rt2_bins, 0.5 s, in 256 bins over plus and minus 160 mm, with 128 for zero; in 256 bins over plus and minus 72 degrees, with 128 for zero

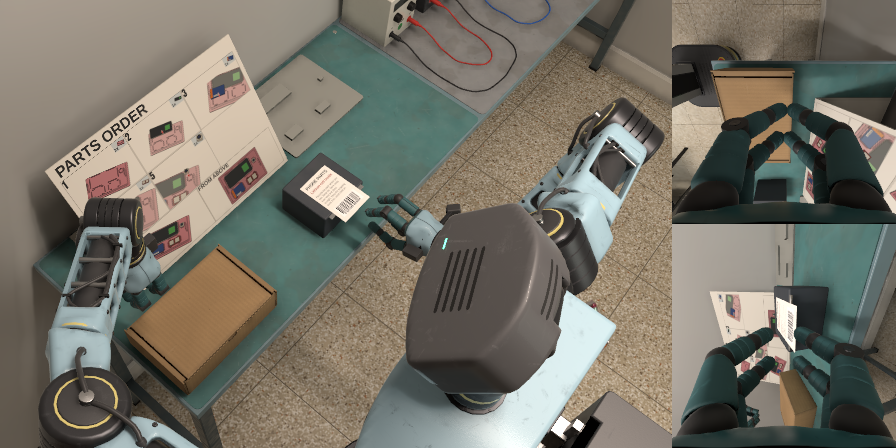R 374 -333 109, 95 1 -30, -30 0 -95, 20, tips 18 -18 131, 19 18 131, -19 18 131, -19 -18 131. L 554 78 171, 0 0 -100, 100 -1 0, 0, tips 19 11 131, 19 -4 131, -19 -7 132, -19 7 132. Base. Camera 43 306 1247, 28 -43 -86, -77 -64 6

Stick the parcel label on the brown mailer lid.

0 161 128 112 129 122 128 210 128 128 128 128 128 128 128 128 128 128 128 128 128 128 128 128 128 128 255 128 125 127 128 132 126 128 132 126 128 124 125 128 128 128
